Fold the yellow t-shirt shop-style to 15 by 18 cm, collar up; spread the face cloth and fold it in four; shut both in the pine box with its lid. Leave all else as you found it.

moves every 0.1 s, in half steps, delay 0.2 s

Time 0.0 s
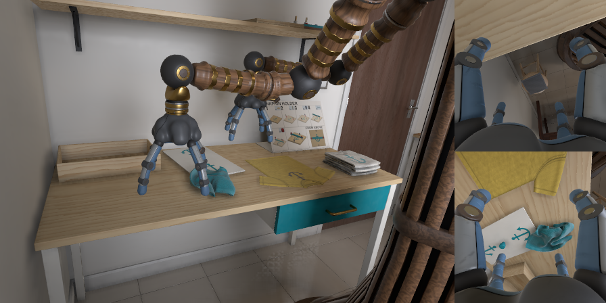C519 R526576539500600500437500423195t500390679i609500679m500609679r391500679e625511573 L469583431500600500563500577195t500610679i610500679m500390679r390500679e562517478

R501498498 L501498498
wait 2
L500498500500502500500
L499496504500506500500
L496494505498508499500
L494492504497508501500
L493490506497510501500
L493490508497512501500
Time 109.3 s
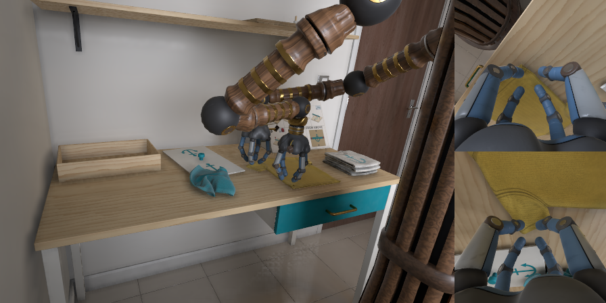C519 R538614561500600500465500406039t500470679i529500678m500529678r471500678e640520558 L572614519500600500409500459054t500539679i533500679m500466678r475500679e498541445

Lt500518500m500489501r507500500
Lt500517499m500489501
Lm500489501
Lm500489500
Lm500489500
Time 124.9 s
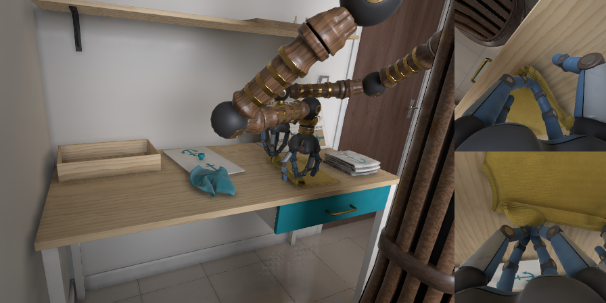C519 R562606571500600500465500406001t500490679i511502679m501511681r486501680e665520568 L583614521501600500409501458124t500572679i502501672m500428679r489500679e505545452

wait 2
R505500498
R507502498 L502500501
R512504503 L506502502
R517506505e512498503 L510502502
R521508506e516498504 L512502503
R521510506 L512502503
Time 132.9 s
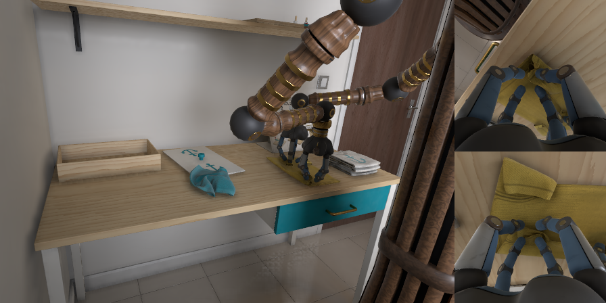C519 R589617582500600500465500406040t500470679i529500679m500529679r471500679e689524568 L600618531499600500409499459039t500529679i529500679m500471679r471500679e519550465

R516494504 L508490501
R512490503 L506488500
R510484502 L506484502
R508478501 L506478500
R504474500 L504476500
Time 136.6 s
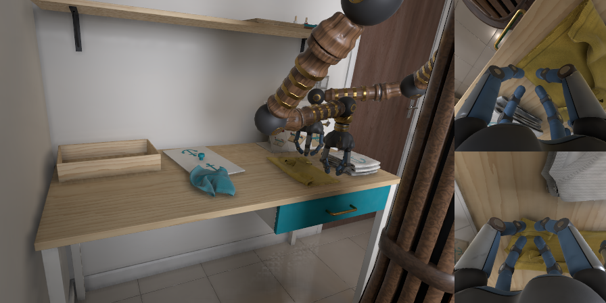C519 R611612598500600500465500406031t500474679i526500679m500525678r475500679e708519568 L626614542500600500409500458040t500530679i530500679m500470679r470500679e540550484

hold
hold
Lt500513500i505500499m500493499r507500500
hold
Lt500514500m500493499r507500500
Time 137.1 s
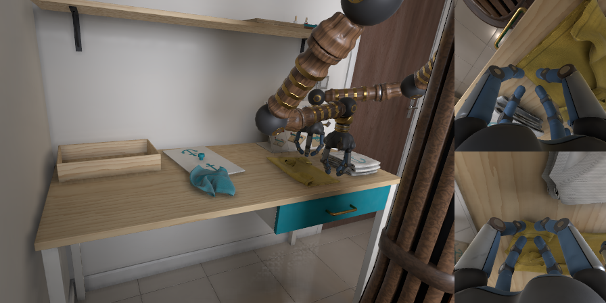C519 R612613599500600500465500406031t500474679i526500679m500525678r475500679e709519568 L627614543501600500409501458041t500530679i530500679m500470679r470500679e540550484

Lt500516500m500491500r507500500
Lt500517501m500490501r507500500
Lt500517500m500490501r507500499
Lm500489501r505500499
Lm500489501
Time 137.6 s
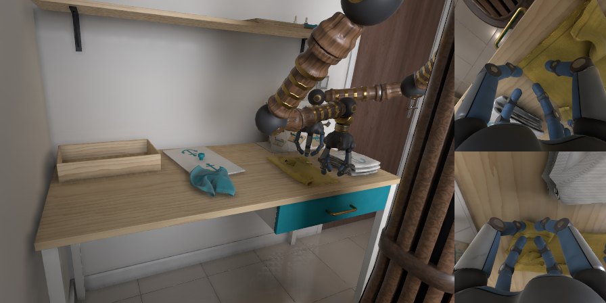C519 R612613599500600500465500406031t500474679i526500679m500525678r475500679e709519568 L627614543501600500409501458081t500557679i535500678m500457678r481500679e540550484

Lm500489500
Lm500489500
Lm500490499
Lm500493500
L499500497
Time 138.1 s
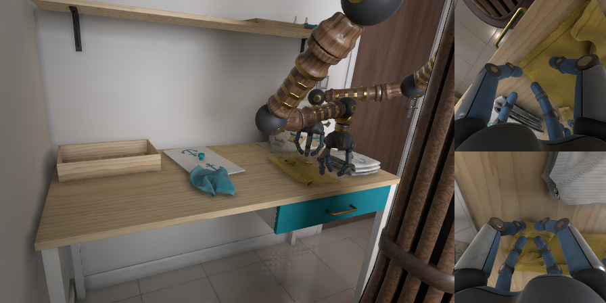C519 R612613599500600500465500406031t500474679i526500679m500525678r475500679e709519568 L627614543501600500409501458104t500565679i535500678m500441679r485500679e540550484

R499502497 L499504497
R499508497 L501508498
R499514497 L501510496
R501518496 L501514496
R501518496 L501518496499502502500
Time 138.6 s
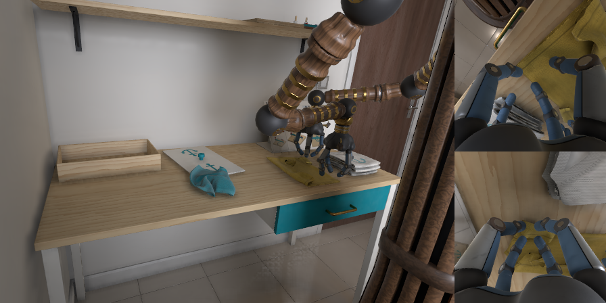C519 R612614599500600500465500406031t500474679i526500679m500525678r475500679e708519567 L627616543501600500409501458109t500565679i535500678m500436679r485500679e541550484

R500518496499500502500 L501516496
R500514496 L501512496
R501510498 L501508498
hold
L499500497
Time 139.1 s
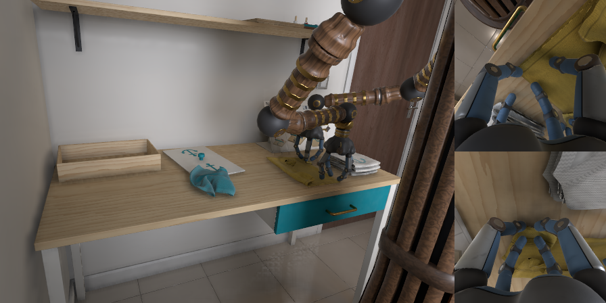C519 R612619598500600500465500406031t500474679i526500679m500525678r475500679e708522566 L628620542500600499409499459109t500565679i535500678m500436679r485500679e542551484

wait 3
R499500497 L499500497
R499502497 L499502497
hold
Rr499500500
R499502497 L498500499
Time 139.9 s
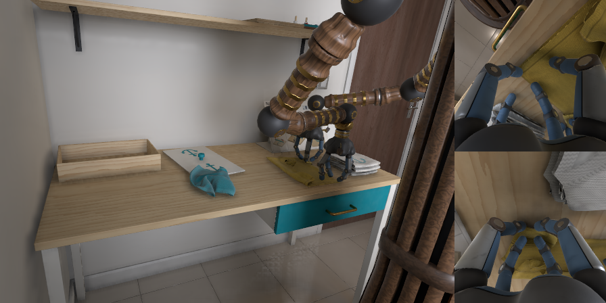C519 R612620598499600500465500406031t500474679i526500679m500525678r475500679e708522566 L628621542500600500409500459109t500565679i535500678m500436679r485500679e542551483

Rm500501501 L498502499
L499502497
R500502496
Rm500502501r498499501 L499502497
hold
R501502498r498500501
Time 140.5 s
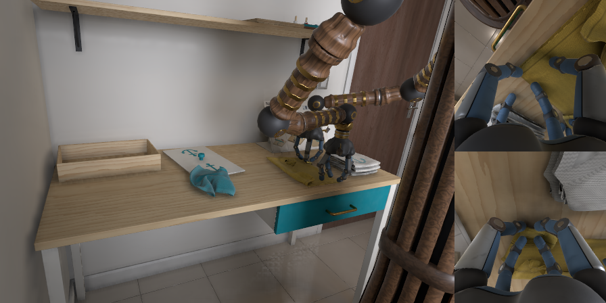C519 R612620598499600500465500406031t500474679i526500679m500525679r475500678e708523566 L628621542500600500409500459109t500565679i535500678m500436679r485500678e542551483

hold
Rm500503501
Rr498500501
R499502497t500503500i498500500m500499501r501500501
R497502497t500505499i495500500m500496500r504500500 L499504497
R497504497t500505500r504500500
R497504497t500505500i495500500m500495500r505500500 L499502497
R498502495t500504500i495500500r504500500
R498504495t500505500i495500500m499496501r504500501
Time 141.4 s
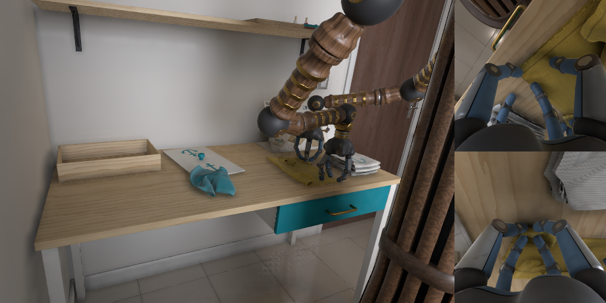C519 R612620598499600500465499406023t500479679i522500679m500521678r479500678e708523566 L628621542500600500409500459109t500565679i535500678m500436679r486500678e542551483

R497504497t500505500i495500500m499496500r504500500
R495504496t500505500i494500500m499495500r504501500 L499504497
Rt500506500i494500500m499495500r505501500
R496504494t500506499i493500499m499495500
Rt500507499i492501499m499500500r500501500
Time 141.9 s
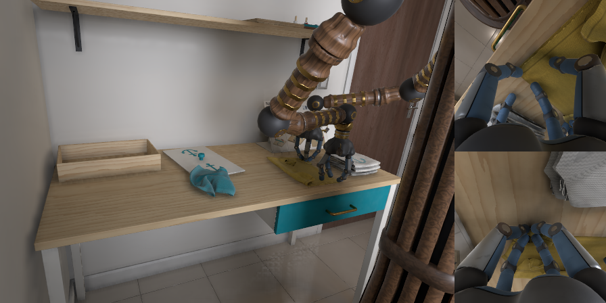C519 R611620598499600500465500406011t500486679i516499680m501516679r484499679e707523566 L628621542500600500409500459109t500565679i535500678m500436679r486500678e542551483

R496504494t500504498i492501498 L499502497m501499500
R494504493t500502498i490501500
Rt500508496i488500494m500491496r509499496
Rt500518490i475500482m500476486r523499487 L499504497i500500501
R497506497t500527483i464500468m500465475r535499475
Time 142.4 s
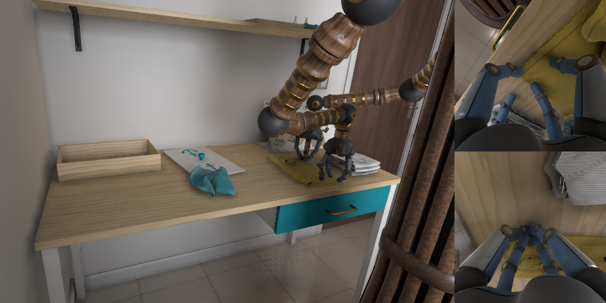C519 R610620598499600500465500406008t500488679i510500683m500516679r484501679e707523566 L628621542500600499409500459110t500565679i535500678m500435679r486500678e542551483

Rt500528480i461499465m500463471r537498471 Lm499500500
Ri462499468m500464472r537498472
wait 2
Li493500501r507500499
hold
Li493500501
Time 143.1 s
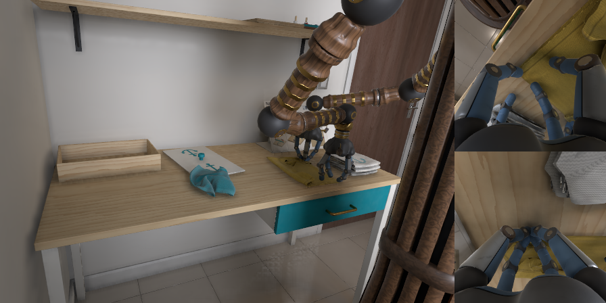C519 R610620598499600500465500406000t500492678i508502679m499511677r487503678e706523566 L628621542500600499409500459110t500565679i534500678m500435679r486500678e542551483

L499504497i493500500
Li493500500
Li493500500
Li493500500
Li492500499m501501500
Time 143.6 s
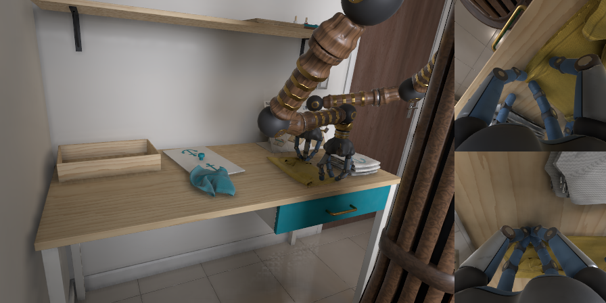C519 R610620598499600500465500406000t500492678i508502679m499511677r487503678e706523566 L628621542500600499409500459110t500565679i521500678m500435679r492500677e542551483

Li491500497
Li490500496
L499502497i490500495
Li490500495
Li489500495
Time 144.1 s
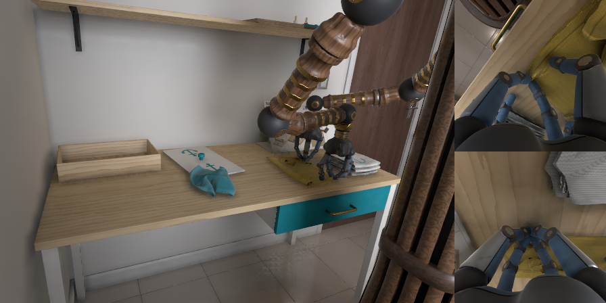C519 R610620598499600500465500406000t500492678i508502679m499511677r487503678e706523566 L628621542500600500409500459110t500565679i511500676m500435679r492500678e542551483

R498500495 L499500497i489500494
R498496495 L500498496m499501499
R498490495 L500494496m499500500
R496486494 L498490495
R493480495501500498500 L497486492502498501500
R491478494 L495484490
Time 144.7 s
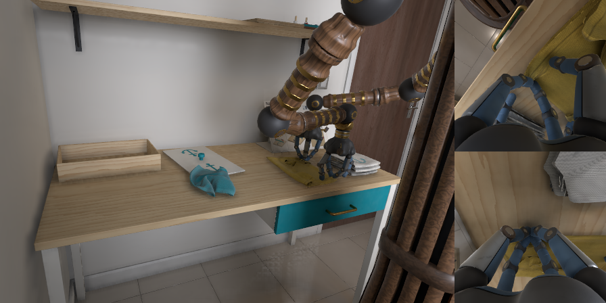C519 R610619597499600500465500406000t500492678i508502679m499511677r487503678e706523566 L628620542500600500409500459109t500565679i504500673m500436679r489500679e542551483

R490478492 L494484489
R490482492 L495490491
L498496495
R498496499498500499500 L499498497
hold
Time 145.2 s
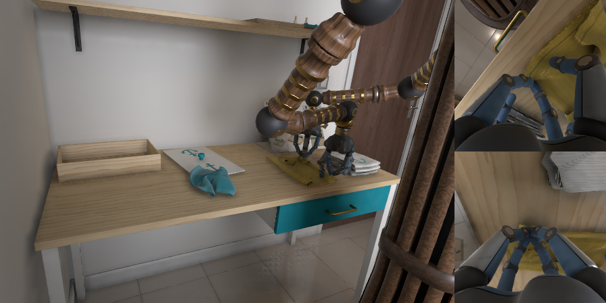C519 R608614596500600500465500406000t500492678i508502679m499511677r487503678e706521567 L627617540499600500409500458109t500565679i503500673m500436679r489500679e541551482

hold
R497496497 L497496497
R493492495 L496494494
R488486493 L492494493
R485484490 L490492492
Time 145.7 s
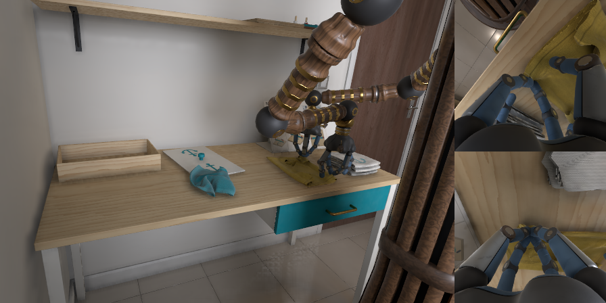C519 R608614596500600499465499406000t500492678i508502679m499511677r487503678e705521567 L627617540499600500409500458109t500565679i503500673m500436679r489500679e541551482

R481486488502500501500 L487492489
R478490489 L485492488
R478494489 L485496490
R479498488 L485498490
R477500487 L483500489
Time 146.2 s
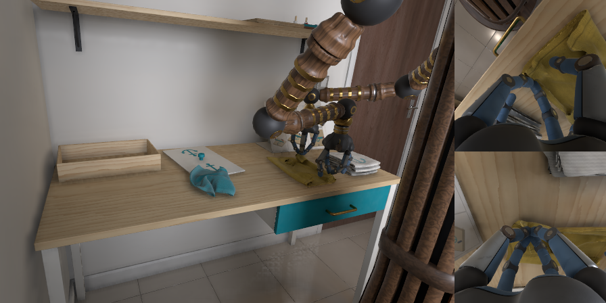C519 R603611594500600500465500406000t500492678i508502679m499511677r487503678e702520568 L624615538499600501409500458109t500565679i503500673m500436679r489500679e538552480

R475500486 L481500488
R477502489 L483502489
R480504490 L485504490
R487504490 L488504491
R492502493 L491502494
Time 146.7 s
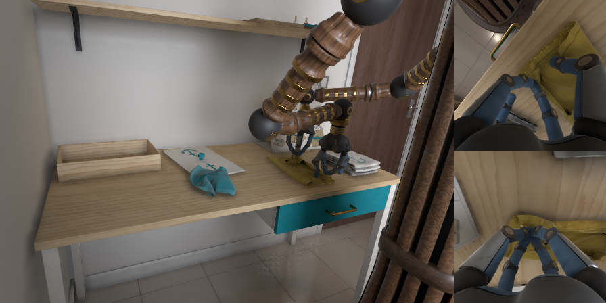C519 R597611591500600500465500406000t500492678i508502679m499511677r487503678e697521568 L619616536499600501409500458109t500565679i503500673m500436679r489500679e534552476

R495500496
hold
L499498497
hold
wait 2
R497500497 L497500497
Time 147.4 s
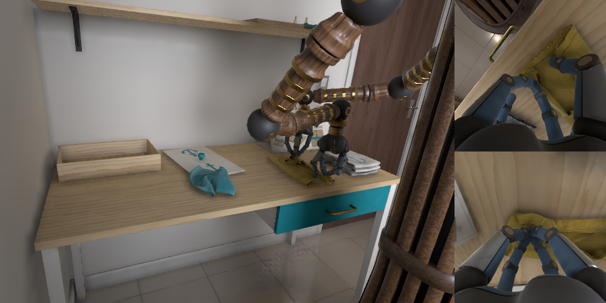C519 R595612590500600500465500406000t500492678i508502679m499511677r487503678e695522568 L618616535499600500409500458109t500565679i503500673m500436679r489500679e533553475

R494500493 L495500496501500498500
R488502491 L493500495
R485502490 L490502494
R481504488 L488502491
R481504488 L488502493498500499500
R481504488 L486502492
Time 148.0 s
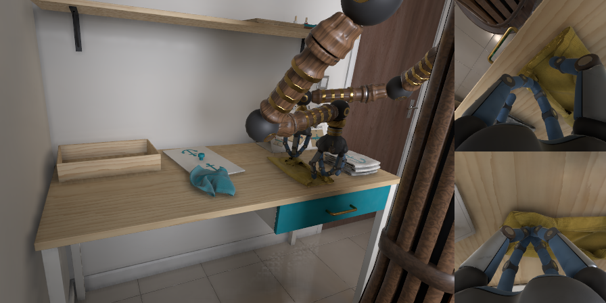C519 R592613589500600500465500406000t500492678i508502679m499511677r487503678e693522568 L616617535500600501409500458109t500565679i503500673m500436679r489500679e532553473

R481502488 L488502493
R483502489e480498503 L488502491500502500500
R485502490e480496503 L490502492
R486502492 L491500494
R491502494 L495500496
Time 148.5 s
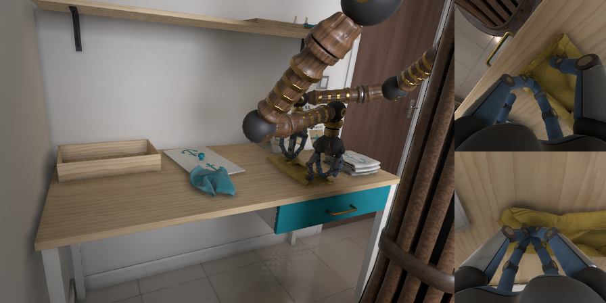C519 R588614586500600500465500406000t500492678i508502679m499511677r487503678e688523568 L613617533501600500409501459109t500565679i503500673m500436679r489500679e529553471

R497500497
hold
hold
Li511500505r493500501
Li507500501
Li507500501r493500501
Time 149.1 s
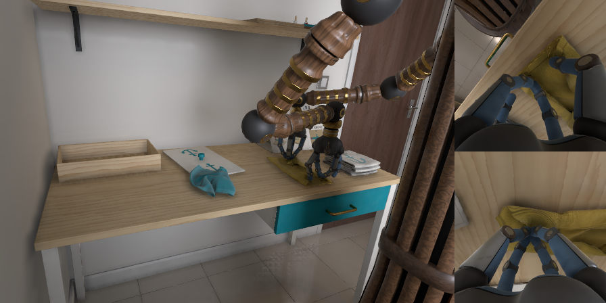C519 R586615586500600500465500406000t500492678i508502679m499511677r487503678e686523568 L612618533501600500409500459109t500565679i503500673m500436679r488500679e528553470

Li507500500r493500500
Li507500501r493500500
Li508500502r493500500
Li510500503r493500500
Li510500503r496500499
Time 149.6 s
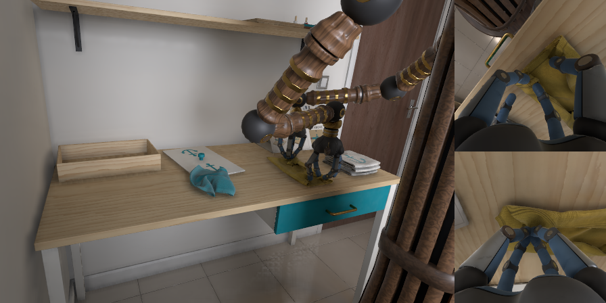C519 R586615586500600500465500406000t500492678i508502679m499511677r487503678e686523568 L612618533501600500409500459110t500565679i515500675m500436679r478500680e528553470

Li510500502
Li507500502
hold
hold
Rt500522484i467498473m501469477r532497476
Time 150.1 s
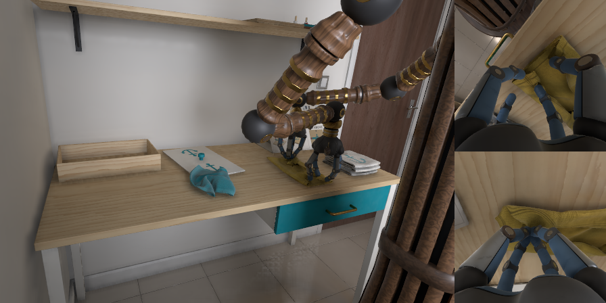C519 R586615586500600500465500406000t500492678i508502679m499511677r487503678e686523568 L612618533501600500409500459110t500565679i528500679m500436679r473500679e528553470

Rt500506493i486498487m501487489r515497489
Rt500490498i510498497m501508499r494497498
Rt500483501i519499500m501516502r486497501
Rt500481503m501517504r484497503
Rt500488502m501511503r489499503
Rt500497501m500504501r496500501
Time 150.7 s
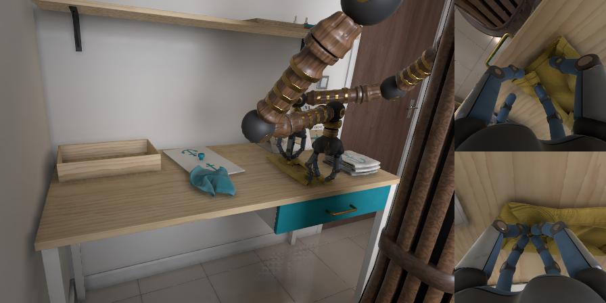C519 R586615586500600500465500406022t500479678i520500677m500520677r479501677e686523568 L612618533501600500409500459110t500565679i529500679m500436679r473500679e528553470

Rt500501500
L499498497
R501496498 L499496497
hold
R501496498 L501496498
L501496498
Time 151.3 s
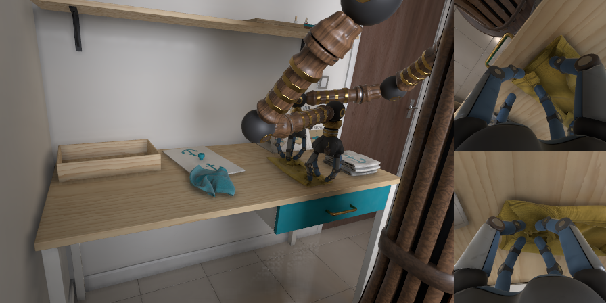C519 R586615586500600500465500406035t500472679i527500679m500527679r472500679e686523568 L612617533501600500409501459110t500565679i529500679m500436679r473500679e528553470

R499496497 L501496498
L501496498502498501500
R501496498
hold
hold
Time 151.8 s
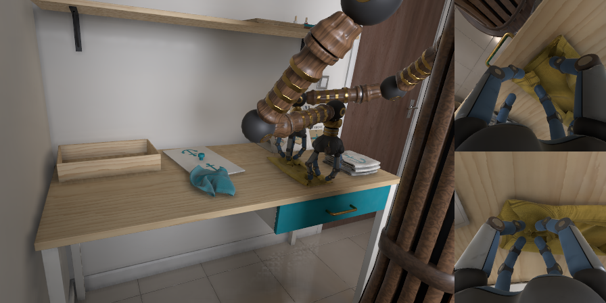C519 R586614586500600500465500406035t500473679i528500679m500527679r472500679e686522568 L612617533500600500409501458110t500565679i529500679m500436679r473500679e528553470

hold
R501494498 L501494498
R501488498 L501488498
R501482498 L501484498
R501480498 L501480498
R501478498 L501478498
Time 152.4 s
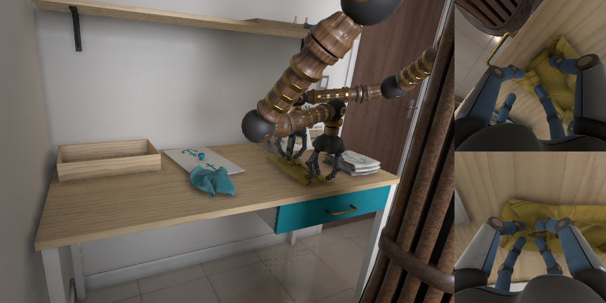C519 R586613586500600500465500406035t500473679i528500679m500527679r472500679e687522568 L612615533500600500409500458110t500565679i529500679m500436679r473500679e528553470

R501478498 L501478498
R501482498 L501482498
R501486498 L501488498
hold
hold
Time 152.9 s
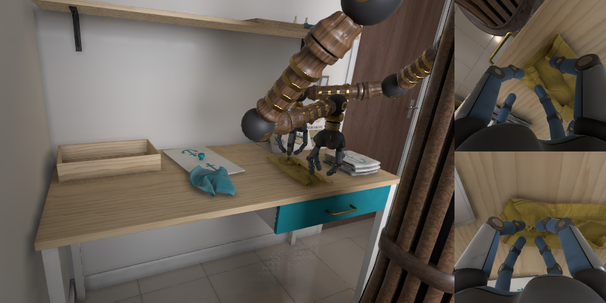C519 R586608586500600500465500406035t500473679i528500679m500527679r472500679e688520569 L612610533500600500409501458110t500565679i529500679m500436679r473500679e528552472

hold
hold
R501496498t500497500i503500500m500503500r498500500 L496496499500502500500t500497500i515500500m500503500r482500500
R503496499t500492500i508500500m500509500r492500500 L494494498t500492500m500508500
R504494500t500487500i513500500m500514500r487500500 L491492496500504500500t500488500m500512500
R506490500t500486500i515500500m500515500r485500500 L487488495499506502500t500488500m500512500
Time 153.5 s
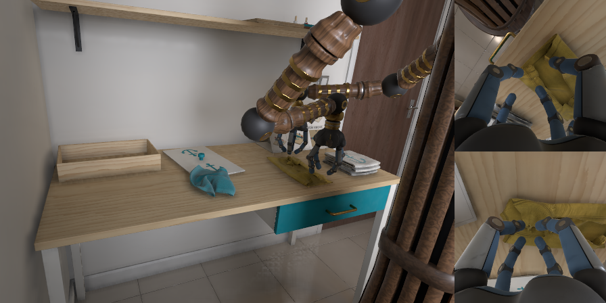C519 R586607586500600500465500406038t500471679i529500679m500529679r471500679e688520570 L612609533500600500409500459107t500563679i536500679m500437679r465500679e528552472

R508488501 L483484495499508502500t500488500m500512500
R510486502 L479482494500510500500t500498499i496500498m500504499r504500499
R512484503 L474480494500510500500t500491497i484500494m500515495r517500494
R514482501 L469478497498512499500t500497500i501500500m500504500r499500500
R514480501 L465476497498514499500t500494499i495500498m500508498r505500498
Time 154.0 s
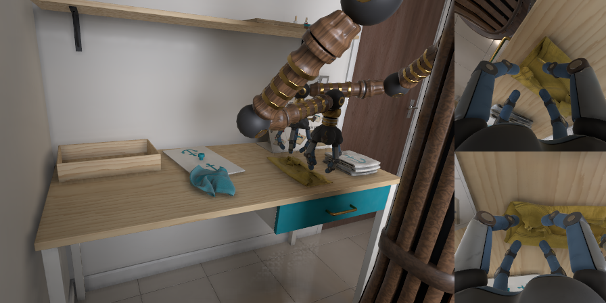C519 R589604587500600500465500406069t500455679i545500679m500545679r456500679e690519570 L607606532500600500406500466077t500549678i542500678m500452678r458500678e524549472

R514480503 L463476501500516500500t500503502i510500503m500496503r490500503e456458515
R514482503 L465478501499516502500t500501501m500497502r494500502e449444527
R516484502 L464478503499516502500e456452519
R514484501 L466482504498516499500
R513484501 L466484506498516499500
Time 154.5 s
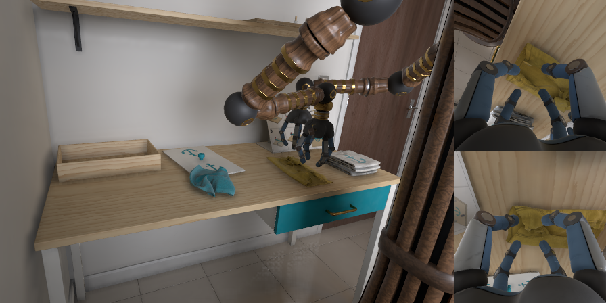C519 R593600588500600500465500406070t500455679i545500679m500545679r455500679e695517571 L598600532499600500402499479070t500545679i543500678m500456679r457500678e514541474

R513486501 L465486508500516500500
R513486501 L466486510500518500500
R513488501 L465486512500518500500
R513488499 L464486514500516500500
R511488498 L464486516500518500500
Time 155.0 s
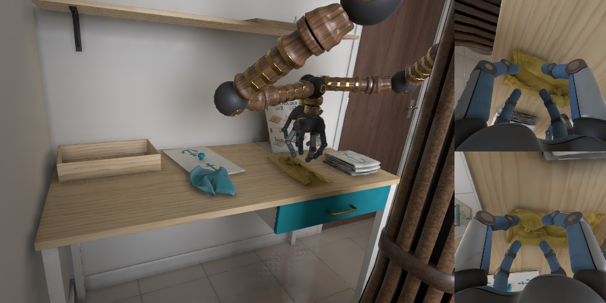C519 R596596589500600500465500406070t500455679i545500679m500545679r455500679e699516571 L588596535500600500400500496070t500545679i545500679m500455679r456500679e505533474

R511488498 L465488518500518500500
R511488498e507490505 L464488520500518500500
R511490498 L464490520500516500500
R511490498 L463490522500516500500
R512490496 L465492525500518500500
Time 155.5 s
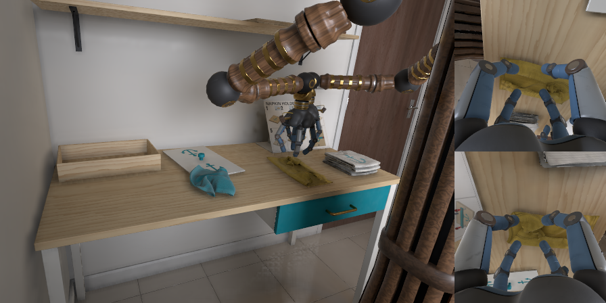C519 R600593589500600500465500406070t500455679i545500679m500545679r455500679e702514571 L578592540500600499401500513070t500545679i545500679m500455679r456500679e499526473

R510492497 L466492527502518501500
R510494497 L468494526502514501500
R508494497 L474494522500512500500
R506494496 L477496519500512500500
R504496495 L483498515500510500500
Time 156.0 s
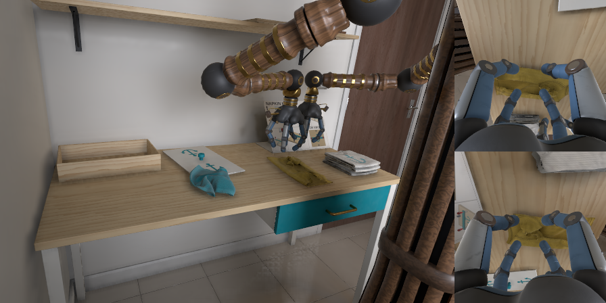C519 R602591589500600500465500406070t500455679i545500679m500545679r455500679e705513571 L568591548500600500404500528070t500545679i545500679m500455679r456500679e495520474

R504498495 L487498512502506501500
R503498497 L491498507502504501500
L494498504
hold
hold
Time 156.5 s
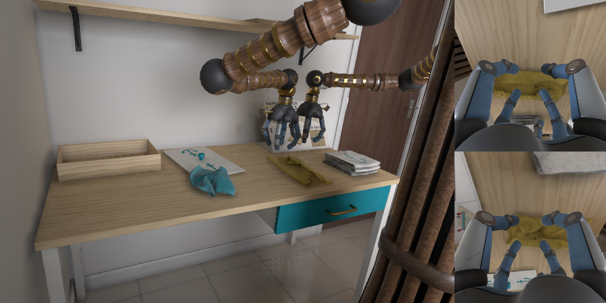C519 R603591589500600500465500406070t500455679i545500679m500545679r455500679e706513571 L564591552500600500406500535070t500545679i545500679m500455679r456500679e493517475

hold
Rt500506500i495500500m500494500r505500500 L500500500t500495500i495500500m500506500r505500500
R500498500t500512500i489500500m500489500r511500500 L500500506t500489500i489500500m500512500r511500500
R497500501499500502500t500512500i488500500m500488500r512500500 L499500513t500488500i488500500m500513500r512500500
R497502503t500513500i488500500m500488500r512500500 L499500519501500498500t500488500i488500500m500513499r512500500e506492513
R495502507499500504500t500506500i489500500m500493500r511500500 L498500527501500496500t500498499i496500499m500505498r504500499
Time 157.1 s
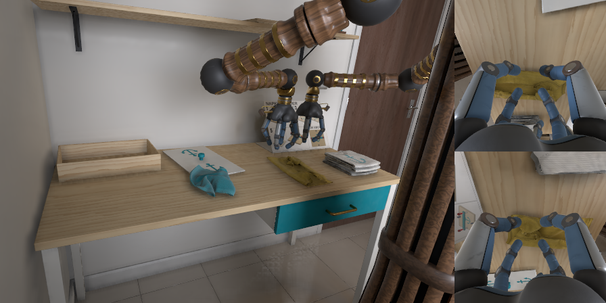C519 R603591589500600500465500406055t500464679i539500679m500538679r462500679e706513571 L564591553500600500406500535055t500537679i538500679m500463679r462500679e494517476

R493504508t500505500i495500500m500494500r505500500 L496502533501500496500t500490495i484500493m500517492r516500493
R493506508499500504500t500502499i498500499m500498499r502500499 L496508537504502495500t500496500i496500500m500504500r504500500
R493508508498500506500t500506498i494500497m500492497r506500497 L497510542504500495500t500499502m500500502
R493510508498500506500t500501500i498500500m500498500r502500500 L497510542504500495500t500501503i502500503m500496504r497500503
R493512508500500506500t500502499i496500499m500496499r504500499 L497512540504500495500t500495497i491500496m500508496r509500496
